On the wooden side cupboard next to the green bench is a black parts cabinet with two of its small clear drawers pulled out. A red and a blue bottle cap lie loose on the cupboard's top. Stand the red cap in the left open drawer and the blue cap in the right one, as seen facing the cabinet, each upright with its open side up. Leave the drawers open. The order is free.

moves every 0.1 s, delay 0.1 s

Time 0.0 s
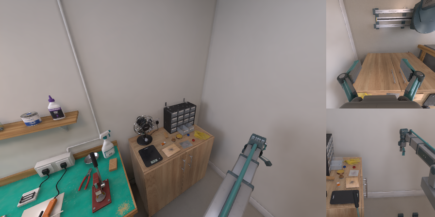C526 R648679380500600500415500447096e629624364

hold
B500498504
B500492516
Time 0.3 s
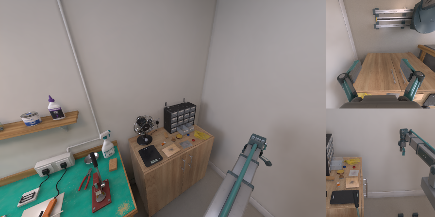C526 R648679380500600500415500447096e629624364

B500483532
B499475547
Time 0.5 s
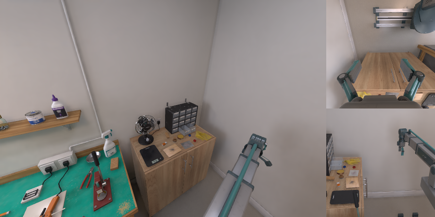C526 R648679381500600500415500447096e630624362

B498468558
B497464566
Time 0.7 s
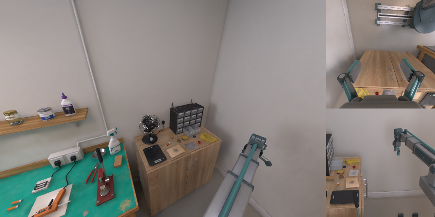C526 R648679380500600500415500447096e630624361

B494463571
B492463571
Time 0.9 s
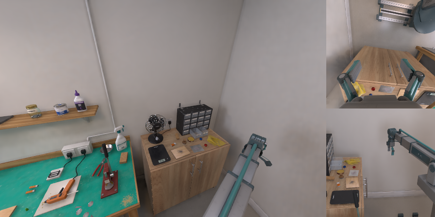C526 R648679380500600500415500447096e630624360

B492465567
B491470559
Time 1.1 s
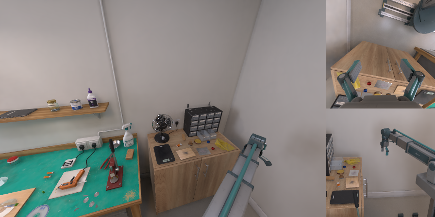C526 R648679381500600500415500447096e630624361

B491477548
B493484534
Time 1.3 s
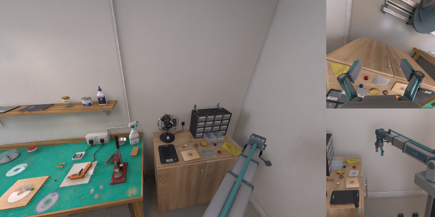C526 R647679380500600500415500447096e629624362

B496492519
hold
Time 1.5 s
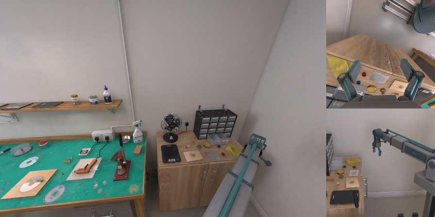C526 R647679380500600500415500447096e629624363

hold
hold
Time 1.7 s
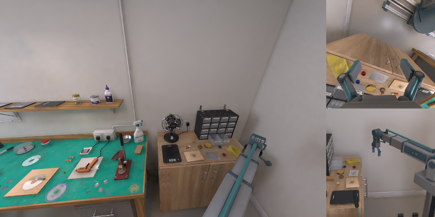C526 R648679381500600500415500447096e629624364

hold
hold
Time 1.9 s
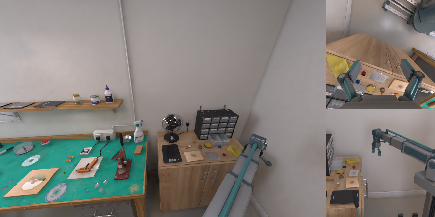C526 R648679380500600500415500447096e629624364

hold
R500501511502503501500
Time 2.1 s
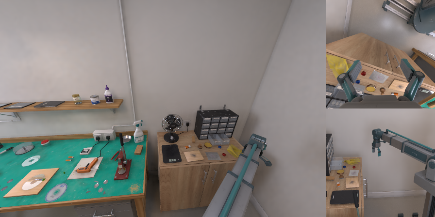C526 R648679381500600500415500447096e629624364

R501502524503506501500
R502504542504508501500
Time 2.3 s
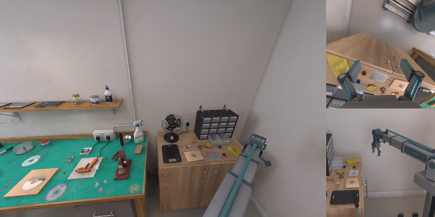C526 R648679382500600501414500449096e629624364

R502505555505509501493
R503506563505509502500
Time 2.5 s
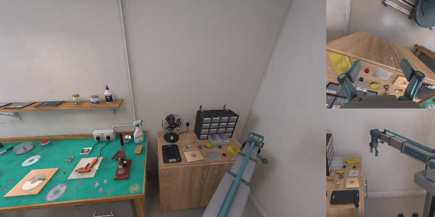C526 R648680389499600503412501453096e630625368

R502507567506509502484
R503509567506509502500
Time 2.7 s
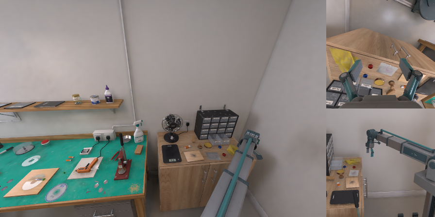C526 R648681400498600506409501457088e631626376

R502510568506509502490
R502512567505509502500
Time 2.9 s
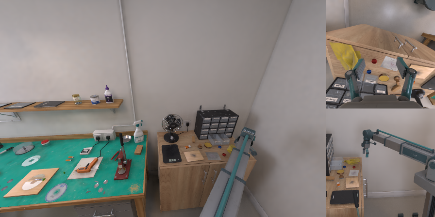C526 R649682411498600510407501462079e633627385

R502513567505509502488
R502516566506509501500
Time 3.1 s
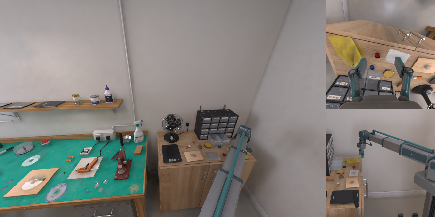C526 R649684422497599512406501467070e634628394

R502519565506509501487
R502524563506509501500
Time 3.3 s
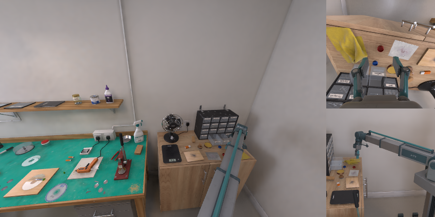C526 R649687433497599515404502472062e635631403

R502528559506509502490
R502532550506508502500
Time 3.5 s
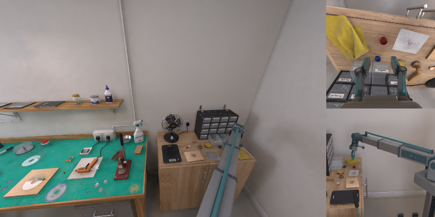C526 R650691444497598519403501477052e636634411

R502534538505509502500
R501531524505509502500
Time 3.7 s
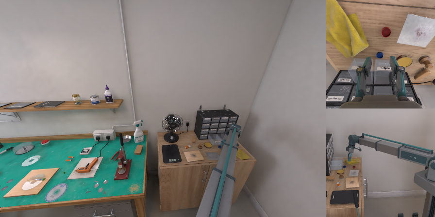C526 R650696452497598522402501482048e637639418

R500524513505509501500
R500515505504506501500
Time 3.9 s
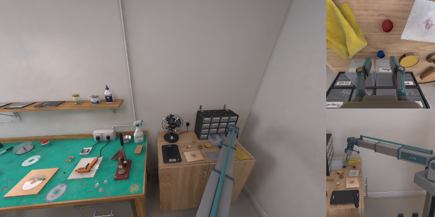C526 R650702456497597524401500487048e637644422

hold
hold
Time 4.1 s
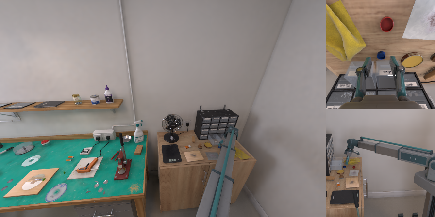C526 R650704457498596527400500491048e637647422

R500501500
hold
hold
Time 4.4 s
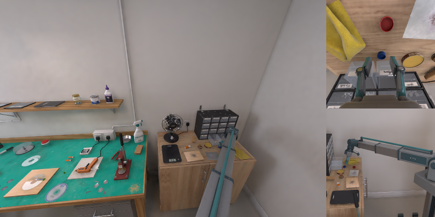C526 R650704457497596527400500491048e637648421

R499507504
R498513507
R497519509
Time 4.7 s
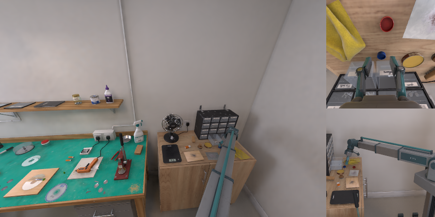C526 R650705457497596527400500491048e637648421

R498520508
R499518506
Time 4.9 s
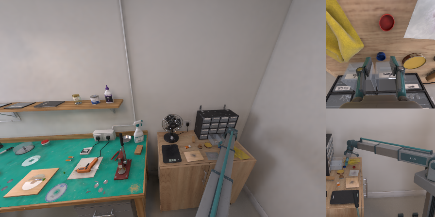C526 R650708458497596527400500491048e637651423

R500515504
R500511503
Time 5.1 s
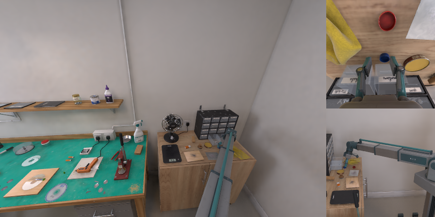C526 R649711460497596527400500491048e636654424

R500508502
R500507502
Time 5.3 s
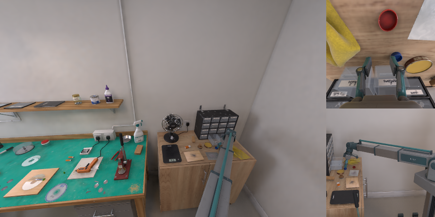C526 R649712460497596527400500491048e637655425

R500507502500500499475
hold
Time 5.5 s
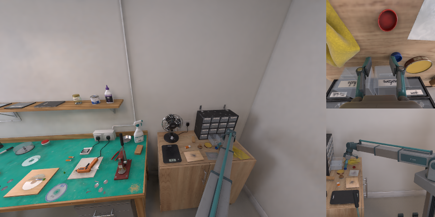C526 R649713461497596527400499491048e637656425

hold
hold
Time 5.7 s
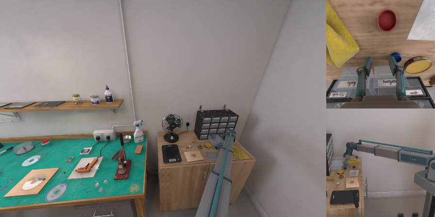C526 R649713460497596527400499491041e637656425

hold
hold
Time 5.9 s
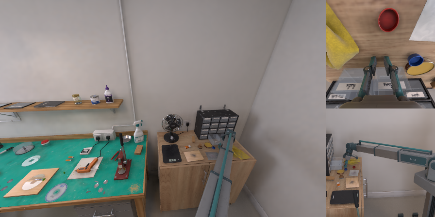C526 R649715460497596527400500491023e636657425

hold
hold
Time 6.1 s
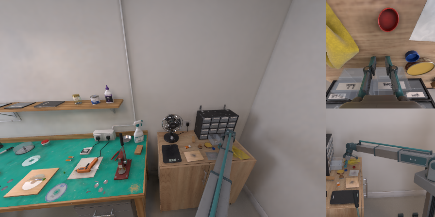C526 R649714461498596527400500491023e636657425

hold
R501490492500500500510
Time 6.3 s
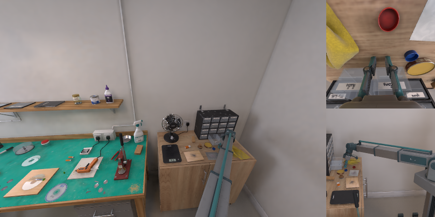C526 R649714461498596527400500491023e636657425

R500482484500500500520
R490473477498497500500
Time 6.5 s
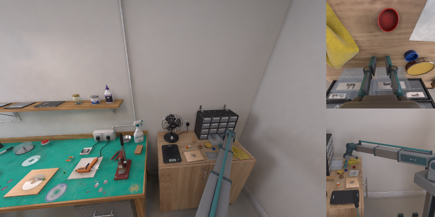C526 R649714460498596527400500491023e636657424

R477472476496494500518
R463479485493492499500
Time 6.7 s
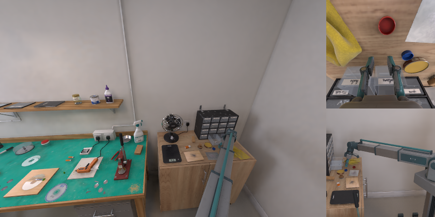C526 R649710457498596527400500491041e635653421

R457490495492490499500
R460498502491489498500
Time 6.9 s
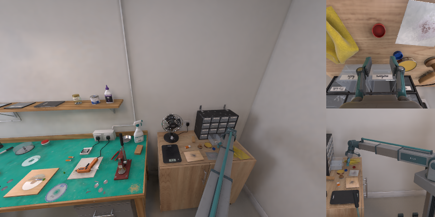C526 R644705453497597524401500486048e631648419

R468501504492490499500
R481501503494493499500
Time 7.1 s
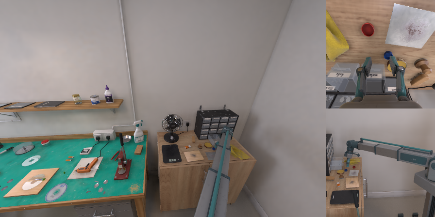C526 R636705453497598519402500480048e625647422

R491500501
hold
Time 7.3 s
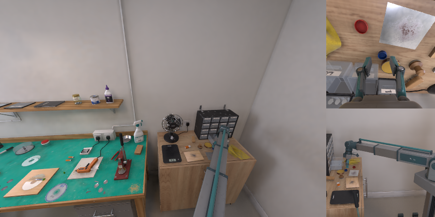C526 R632705454497599515403500475048e621647424

hold
hold
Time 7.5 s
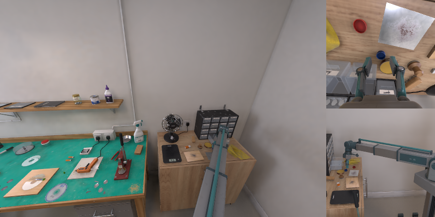C526 R631705454497599513403500474048e620647425

R499509502
R499518504
R499524504
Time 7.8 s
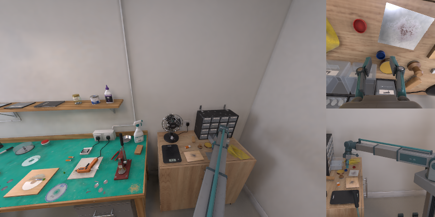C526 R631705454497599513403500474048e620647425

R499523504
R499518502
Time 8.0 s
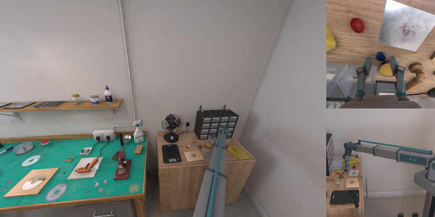C526 R631709455497599513403500474048e620651426

R499512502
R500508501
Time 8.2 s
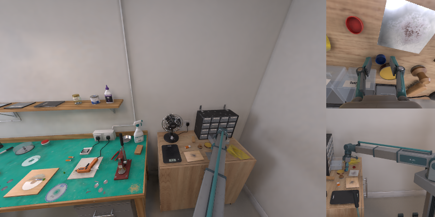C526 R631713455496599513403500474048e620654426

hold
hold
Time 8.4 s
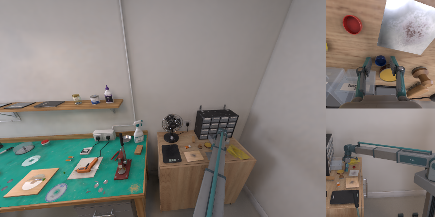C526 R631714455497599514403500474048e620655426

R500500500500500500475
hold
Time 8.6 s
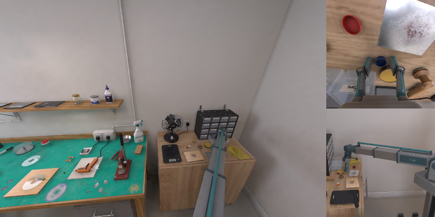C526 R631715455497599514403500474048e620656426

hold
hold
